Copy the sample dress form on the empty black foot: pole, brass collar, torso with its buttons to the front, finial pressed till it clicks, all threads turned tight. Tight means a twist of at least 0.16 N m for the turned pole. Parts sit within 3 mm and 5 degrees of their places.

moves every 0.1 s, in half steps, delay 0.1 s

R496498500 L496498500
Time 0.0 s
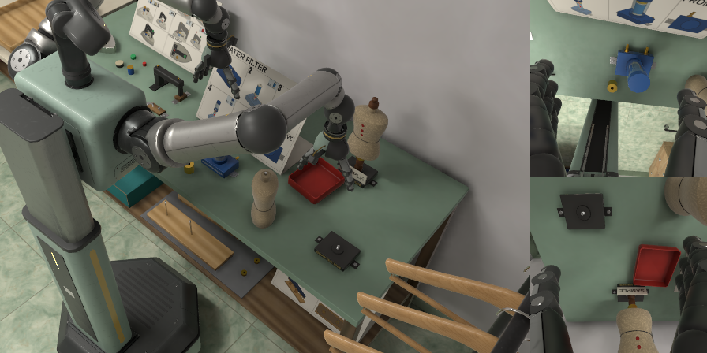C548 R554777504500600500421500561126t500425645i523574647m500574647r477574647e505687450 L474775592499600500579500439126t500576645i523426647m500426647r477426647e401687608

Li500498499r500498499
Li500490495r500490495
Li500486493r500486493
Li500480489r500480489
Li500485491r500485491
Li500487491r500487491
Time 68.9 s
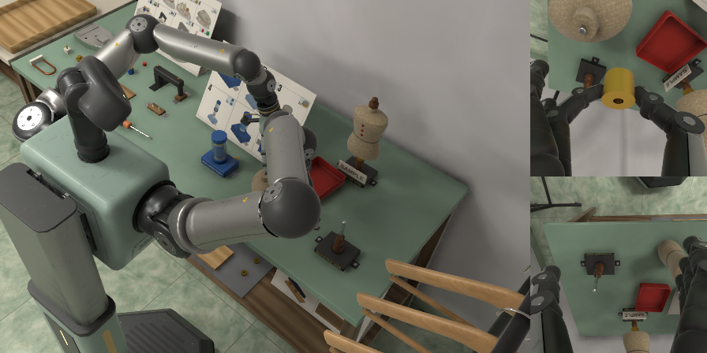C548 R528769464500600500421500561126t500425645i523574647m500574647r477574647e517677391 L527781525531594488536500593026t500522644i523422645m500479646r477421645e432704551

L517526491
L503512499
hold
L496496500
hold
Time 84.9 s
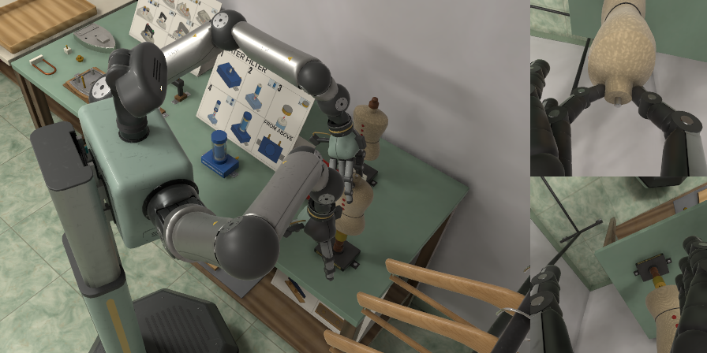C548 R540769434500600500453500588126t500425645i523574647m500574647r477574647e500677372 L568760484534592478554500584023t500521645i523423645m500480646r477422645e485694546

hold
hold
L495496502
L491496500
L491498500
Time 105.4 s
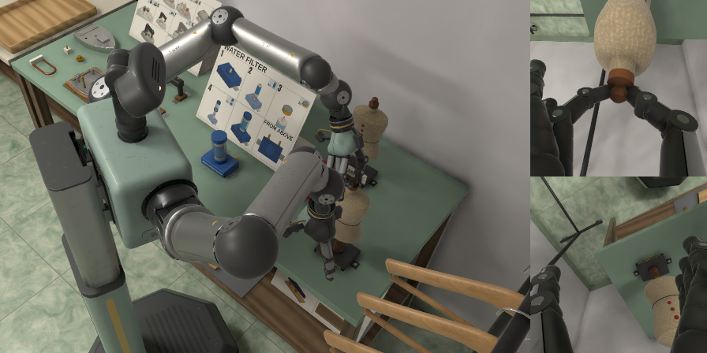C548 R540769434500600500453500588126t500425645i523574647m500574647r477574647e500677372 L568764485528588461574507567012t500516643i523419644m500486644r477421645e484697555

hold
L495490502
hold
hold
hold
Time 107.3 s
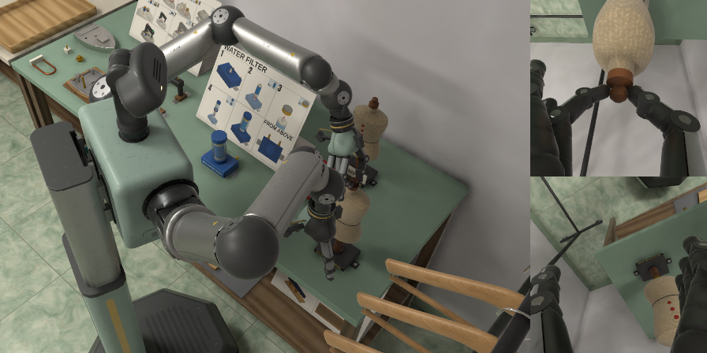C548 R540769434500600500453500588126t500425645i523574647m500574647r477574647e500677372 L568763485528588462574505567017t500518644i523419644m500483645r477421645e483696555

Lt500507501i500486492m500493502r500483489
Lt500504501i500487491m500496501r500483489
L497488501i500488491m500498501r500488491
L497466501i500493494r500492494
L492448502i500492493r500495496
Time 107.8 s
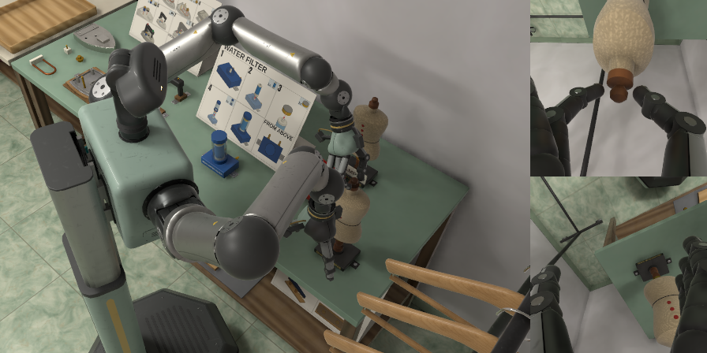C548 R540769434500600500453500588126t500425645i523574647m500574647r477574647e500677372 L568763485528588462574505567031t500525645i523405636m500477646r477403634e483696555

L485438506
L472442514r500499499
L455454523
L442472529i500496496
L436482533e463484553
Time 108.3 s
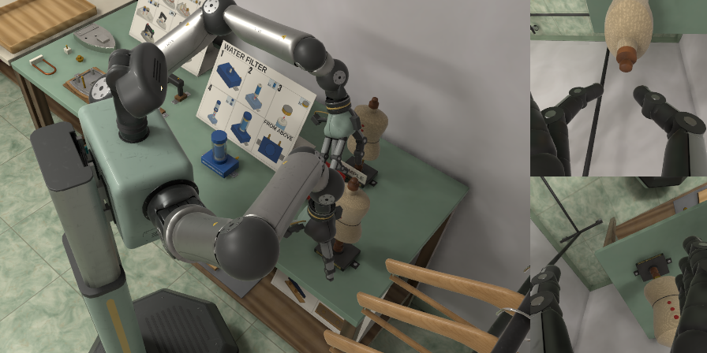C548 R540769434500600500453500588126t500425645i523574647m500574647r477574647e500677372 L563749487529588462574505567032t500525645i523400632m500476647r477398630e478689557

L436488533e462486552
L436486533i500497498
L443490528
L456492521i500497497
L472494514
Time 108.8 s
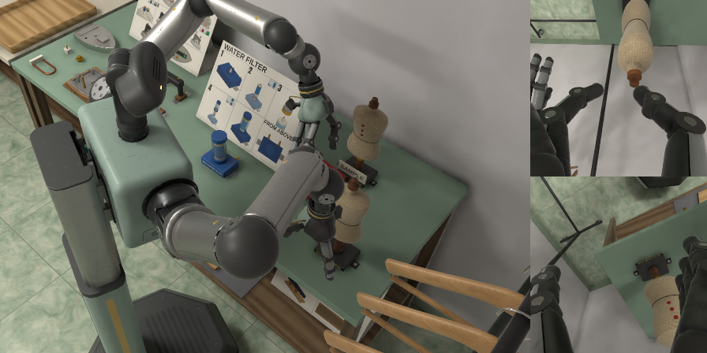C548 R540769434500600500453500588126t500425645i523574647m500574647r477574647e500677372 L547745496529588462574505568032t500525645i523399630m500476647r477398629e467686572

Li500499499
hold
hold
hold
hold
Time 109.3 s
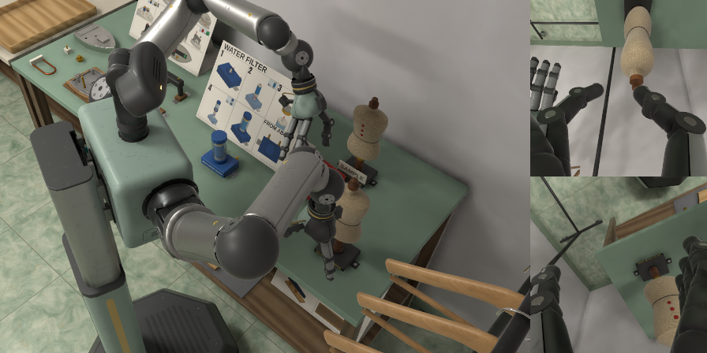C548 R540769434500600500453500588126t500425645i523574647m500574647r477574647e500677372 L544745497528588462574505567032t500525645i523397629m500476647r477398629e465686574

hold
hold
hold
hold
hold
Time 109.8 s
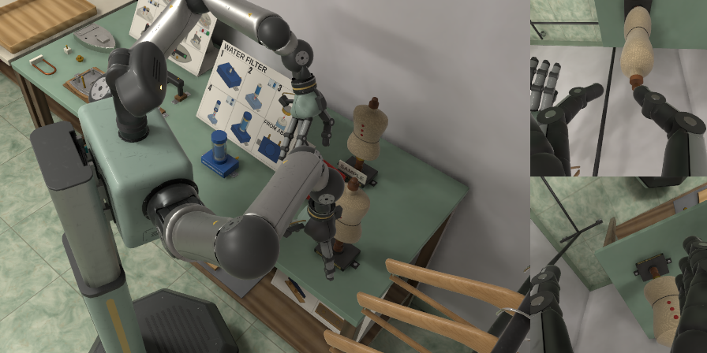C548 R540769434500600500453500588126t500425645i523574647m500574647r477574647e500677372 L544745497528588462574505567032t500525645i523397629m500476647r477398629e465686574

hold
hold
hold
hold
hold
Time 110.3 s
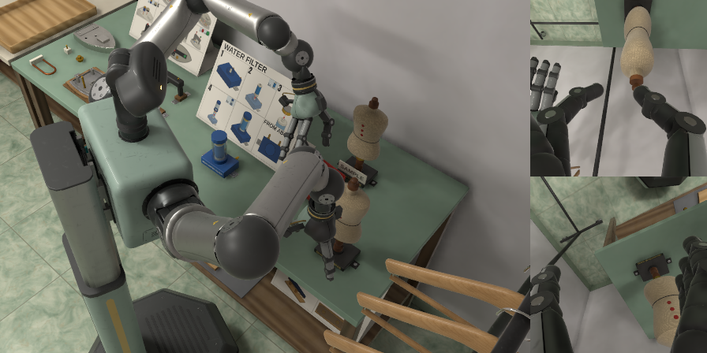C548 R540769434500600500453500588126t500425645i523574647m500574647r477574647e500677372 L544745497528588462574505567032t500525645i523397629m500476647r477398629e465686574

done
